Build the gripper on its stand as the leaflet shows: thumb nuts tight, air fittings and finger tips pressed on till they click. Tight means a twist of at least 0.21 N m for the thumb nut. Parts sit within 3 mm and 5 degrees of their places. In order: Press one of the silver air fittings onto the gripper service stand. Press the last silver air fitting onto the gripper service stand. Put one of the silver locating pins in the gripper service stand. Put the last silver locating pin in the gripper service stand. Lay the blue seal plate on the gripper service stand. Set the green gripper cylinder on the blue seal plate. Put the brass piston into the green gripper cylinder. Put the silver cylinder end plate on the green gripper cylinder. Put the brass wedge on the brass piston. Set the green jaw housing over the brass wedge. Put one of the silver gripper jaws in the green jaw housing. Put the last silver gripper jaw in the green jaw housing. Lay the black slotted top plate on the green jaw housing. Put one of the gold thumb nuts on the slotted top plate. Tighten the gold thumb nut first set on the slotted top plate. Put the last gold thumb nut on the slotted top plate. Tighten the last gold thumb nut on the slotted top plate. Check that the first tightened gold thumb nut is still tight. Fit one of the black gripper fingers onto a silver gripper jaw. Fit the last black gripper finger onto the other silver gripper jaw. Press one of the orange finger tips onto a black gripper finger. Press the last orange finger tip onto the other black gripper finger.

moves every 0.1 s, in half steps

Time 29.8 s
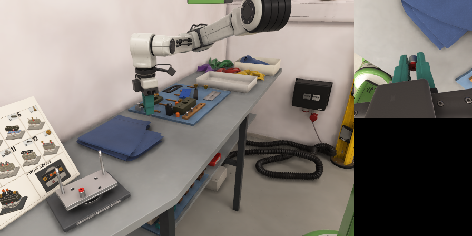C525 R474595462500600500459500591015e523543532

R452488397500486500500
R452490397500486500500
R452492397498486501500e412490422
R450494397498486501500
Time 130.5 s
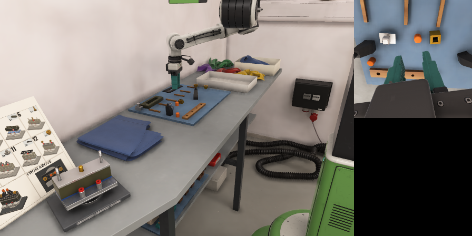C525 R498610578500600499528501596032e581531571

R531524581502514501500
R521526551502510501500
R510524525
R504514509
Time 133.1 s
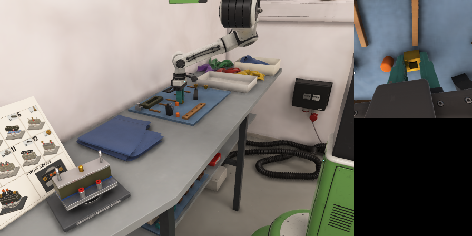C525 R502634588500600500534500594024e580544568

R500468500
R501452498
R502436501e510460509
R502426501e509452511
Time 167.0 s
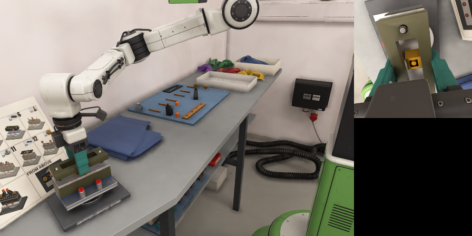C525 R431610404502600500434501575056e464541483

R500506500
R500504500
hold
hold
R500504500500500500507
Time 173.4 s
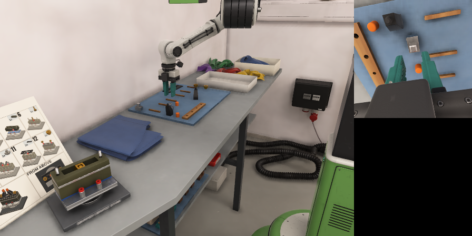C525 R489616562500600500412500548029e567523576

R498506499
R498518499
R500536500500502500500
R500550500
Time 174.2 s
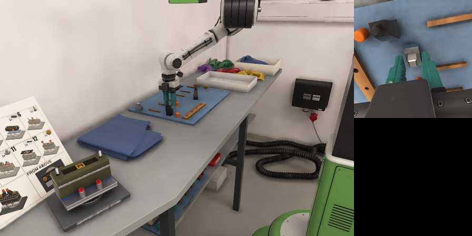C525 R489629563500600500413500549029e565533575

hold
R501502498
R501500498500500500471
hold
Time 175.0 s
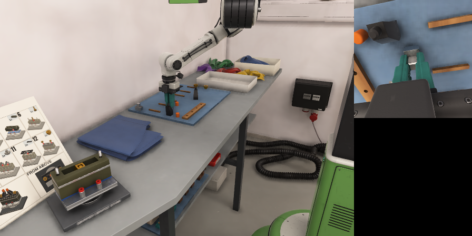C525 R489630562500600500413500549014e565534574

R500498500
R500488500
R500476500
R500458500
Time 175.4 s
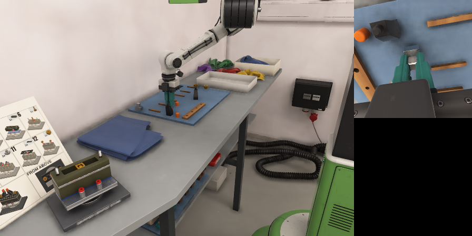C525 R489627562500600500413500549014e566532575

R500442500
R500430500e504446507
R502428501
R500442500
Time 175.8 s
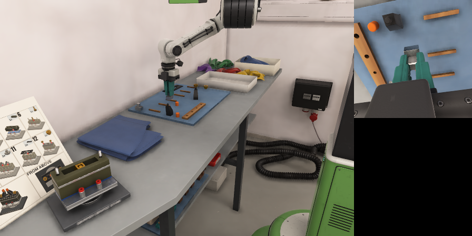C525 R489613562500600500413500549014e567522576

R500464500
R500484500
hold
R500498500
hold
R501498498
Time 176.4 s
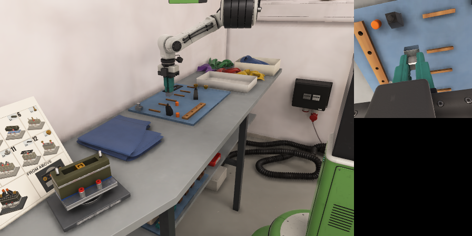C525 R489610562500600500413500549014e568519576

R498490493
R493480481
R481474455500502500500
R472474428500504500500
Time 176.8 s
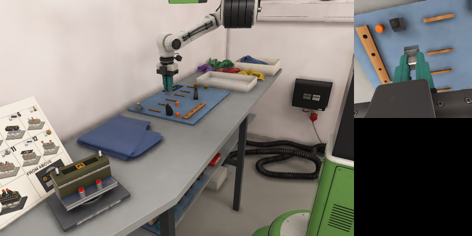C525 R487607558500600500413500549014e566518577

R465478407500506500500
R462484398500506500500e429512503
R460484396500506500500e417512500
R460484396500506500500e412514496
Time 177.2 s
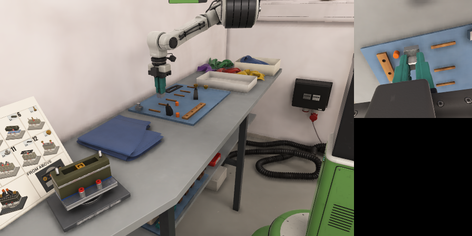C525 R479603537500600500415500553014e551520577

R460486396500506500500
R460486396500506500500
R458484395500506500500
R460484396500506500500
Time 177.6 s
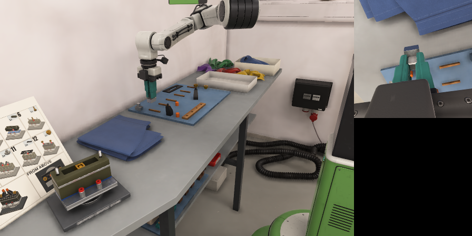C525 R471600515500600501418500557014e530525574

R460484396500506500500
R460486396498506499500e395514452
R460486396498506499500e394510442
R458484395500506500500e395504436
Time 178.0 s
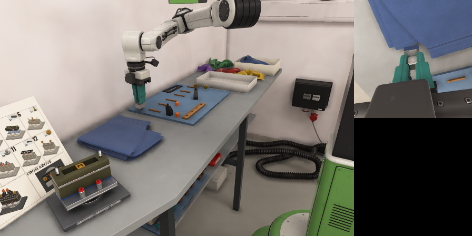C525 R462597493501600500421500561014e508528564

R460486396500506500500
R460484396500508500500
R460484396500508500500
R460486396500506500500e420496415
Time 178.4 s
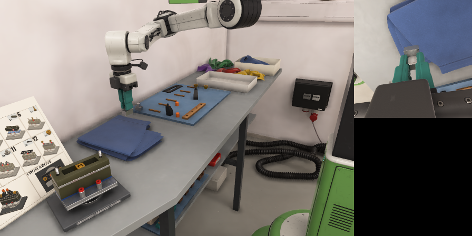C525 R453594470501600501424500565014e487530548

R460488396500506500500
R458486395499506502500
R458488395499506502500
R460490396500506500500e448496403
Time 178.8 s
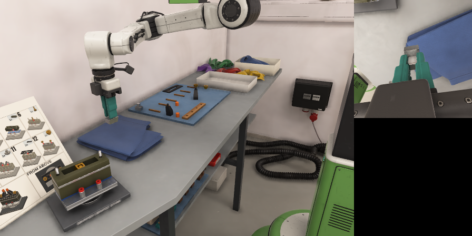C525 R444591448501600501427500568014e473529528

R461494394500506500500e454492398
R460494396500506500500e461496394
R460494396500506500500e469496394
R458496395499506502500e476496392
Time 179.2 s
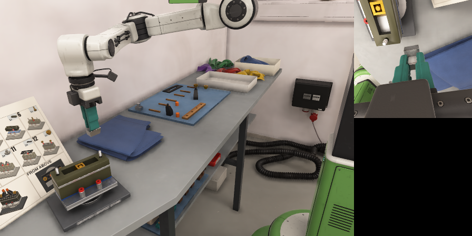C525 R436591425503600502430501572014e464528505

R458502395499506502500e483494389
R461508400499506502500
R466520414499506502500
R474534435
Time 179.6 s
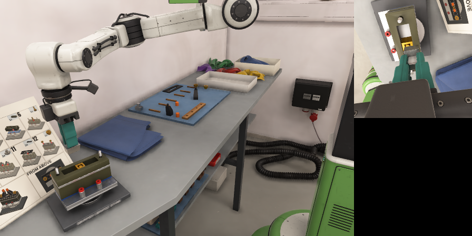C525 R428593404502600502434500575014e461529482

R485538465
R494532490
R497518503
R499506504
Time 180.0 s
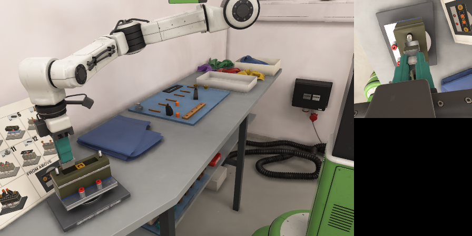C525 R426600399502600501434500575014e463532476

hold
hold
R502502501500502500500
R504506501
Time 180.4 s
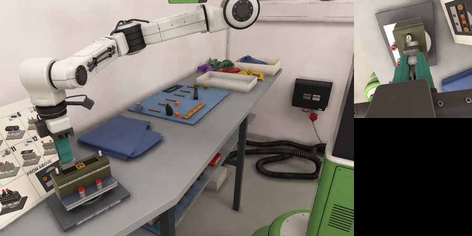C525 R426600400502600501434500576014e463533476

R506508502
R505506504
R504506501
R502508501
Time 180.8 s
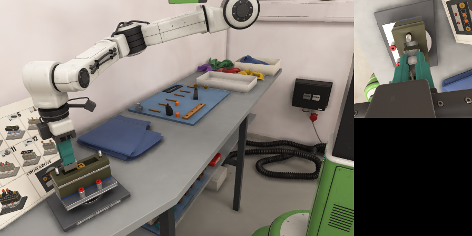C525 R427602400502600501434500576014e463534476

R500510500e500496500
R500510500e500498500
R500508500
R500506500
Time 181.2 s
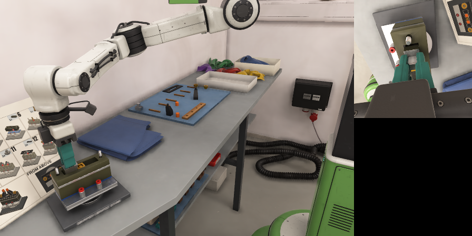C525 R426604400502600501434500576014e463534476

R500502500
hold
hold
R500504500
R500508500
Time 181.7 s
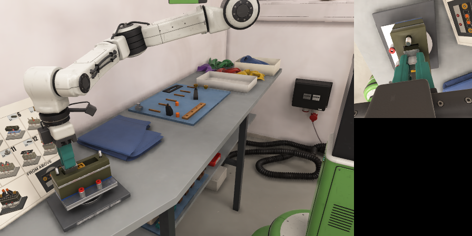C525 R426605400502600501434500576014e463535476

R501510498
R499510498
R498512499
R498510499
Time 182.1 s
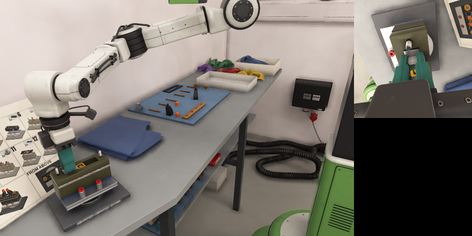C525 R426608400502600501434500576014e463536475

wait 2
R500500500
R500500500500500500514
R500500500500500500509
hold
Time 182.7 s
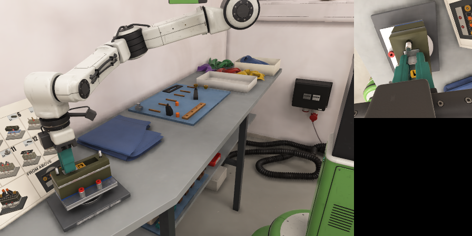C525 R426608400502600501434500575018e463536475

hold
hold
hold
R500496500
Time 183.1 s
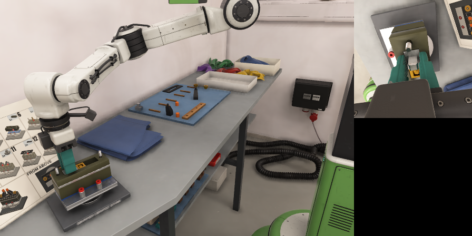C525 R426608400502600501434500575023e463536475

R502486501
R501472502
R502454509500502500500
R504444524500506500500e491470533
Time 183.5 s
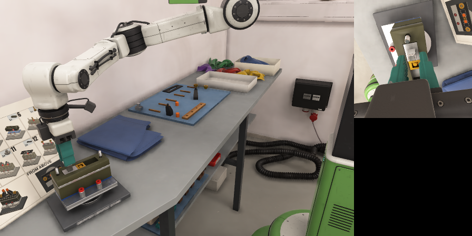C525 R426601401502600501435500576023e463534477

R507454556500512500500e493476564
R511472588500516500506e497488593
R514490606500520500500e507502610
R515498612500522500500e515506612
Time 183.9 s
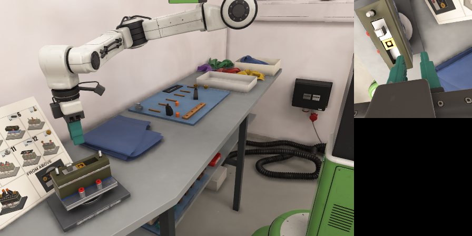C525 R429596420501600501445500584029e462531495

R515504612500522500500e522510608
R515506612501522498500e529508606
R515508612501522498500e534508601
R515508612500522500500e541508599
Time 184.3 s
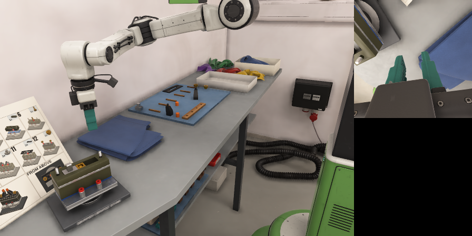C525 R432597444501600500460500592029e468533518

R517510611502520501500e547508594
R515510610502520501500e550504589
R515512612500522500500
R515512612500522500500
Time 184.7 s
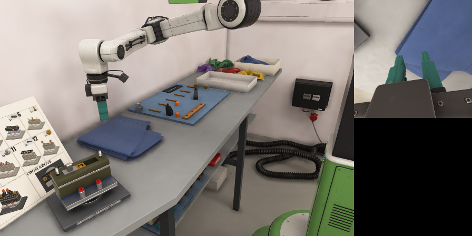C525 R435599468500600500475500597029e480534537

R515512610501522498500
R515512610501522498500e564498570
R515512612500520500500
R513512611502520501500
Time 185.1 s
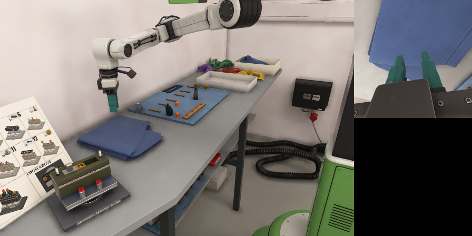C525 R438602492501600500490500600029e494535553

R515512610502522501500
R515512610500522500500e570500548
R515512610500522500500e569496544
R513512611500522500500e565498537
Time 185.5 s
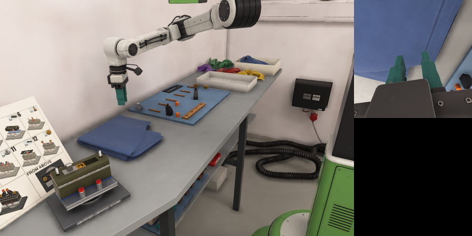C525 R441605515501600500507500600029e509536563

R515512612500522500500e564498532
R515512610500522500500e559500527
R515512610502520501500e556498524
R515512610502520501500e550496520
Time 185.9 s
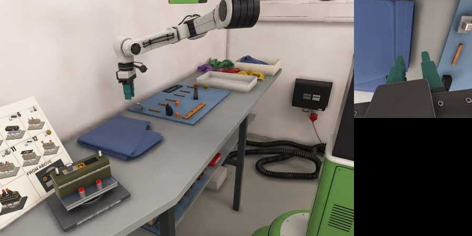C525 R445608539500600500522500598029e522536569

R515512612500522500500
R513514610500522500500
R512520599500520500500
R511526586502516501500e522506504
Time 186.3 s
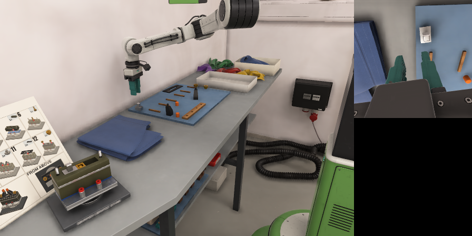C525 R447612561501600499537500593029e531537572

R507528556502510501500
R504524530502506501500
R502514509
hold
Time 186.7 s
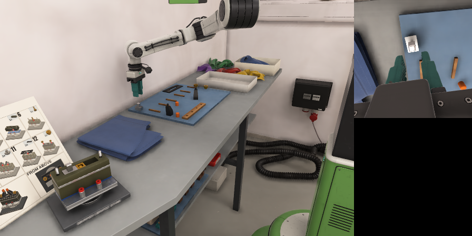C525 R448616567500600500541500591029e532538572

hold
hold
R498508499
R498518499
R498536499
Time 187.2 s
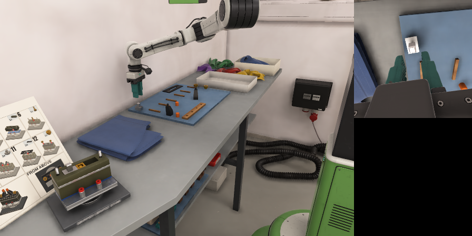C525 R448618567500600500540500591029e532539571

R498548499
R498550499
R498542499e492516492
R500530500
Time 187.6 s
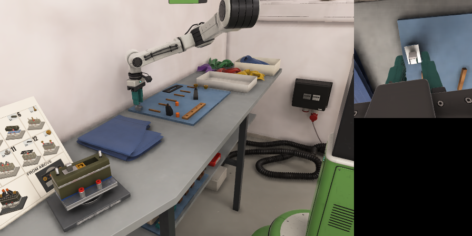C525 R448628567500600500541500591029e530545569

R500520500
R501510498
hold
hold
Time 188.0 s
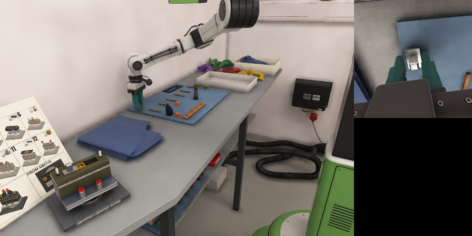C525 R448631567500600500540500591029e530546568

R502498501500500500471
hold
hold
hold
hold
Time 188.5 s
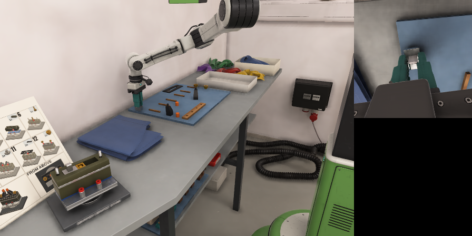C525 R448630567500600500540500591014e530546568

hold
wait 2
R500498500
R500490500
R500476500
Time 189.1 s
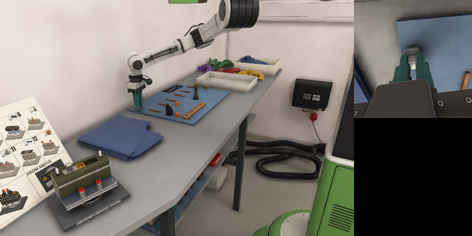C525 R448629567500600500540499591014e530546569

R500456500
R500442500
R500430500
R500428500e506458514
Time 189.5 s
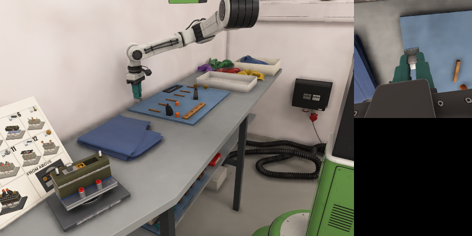C525 R448617567500600500540500591014e532540571

R500442500e503464511
R500462500e500476506
R500482500
hold
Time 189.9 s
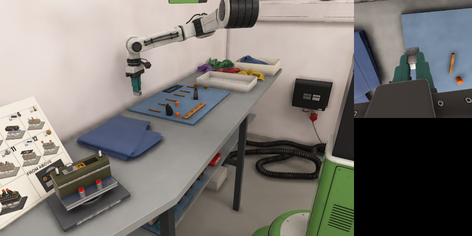C525 R448610567500600500541500591014e532535572

hold
R500490492
R499480481500496500500
R498474456500490500500
R495474428500486500500
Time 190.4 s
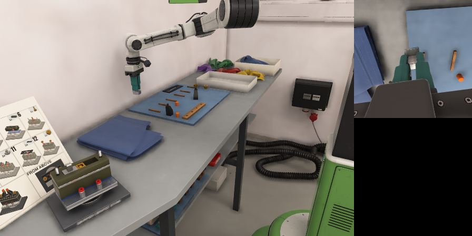C525 R447607562500600500537500593014e532534573

R493476405500482500500e478492496
R493480396498478499500e471490494
R494484393498476499500e463496490
R495484391500478500500e458498486
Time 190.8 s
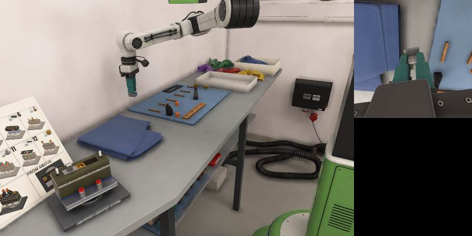C525 R446603541500600500523500597014e526532571

R493482390500478500500e451498482
R493482392500478500500e446498479
R493484392498478499500e442496476
R495484391498476499500
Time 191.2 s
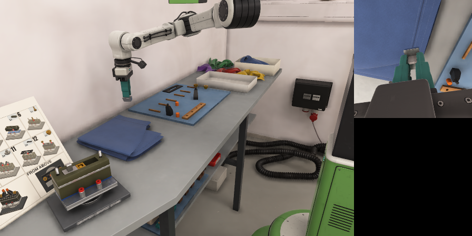C525 R444599518500600500507500600014e514532567

R495482391501476498500
R495484391501478498500
R493484390500478500500
R493484392500478500500e431494450
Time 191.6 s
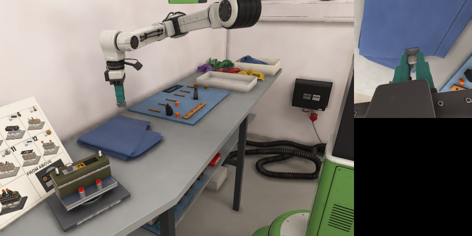C525 R443596494501600501490499599014e500532558

R493484392500478500500e429490443
R493484392498478499500e432496438
R495484391498476499500e434496432
R495486391500476500500e435494426
